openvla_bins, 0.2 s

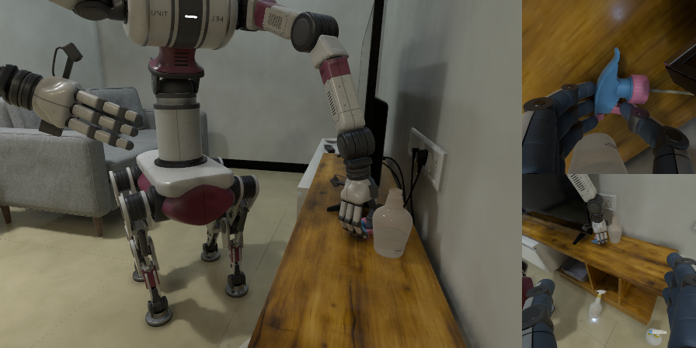R -233 -87 566, 89 29 36, 29 24 -92, 126, tips 0 -75 145, 23 74 147, 0 74 147, -23 74 147. L 277 142 849, 19 93 31, 84 -32 43, 29, tips 0 22 146, 23 -24 147, 0 -25 147, -23 -20 147. Camera 404, 0 -96 -28

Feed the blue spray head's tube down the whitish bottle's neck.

128 128 128 128 128 128 255 128 128 128 128 128 128 128 128 128 128 128 128 128 128 128 128 128 128 27 128 126 128 128 128 128 128 128 128 128 124 127
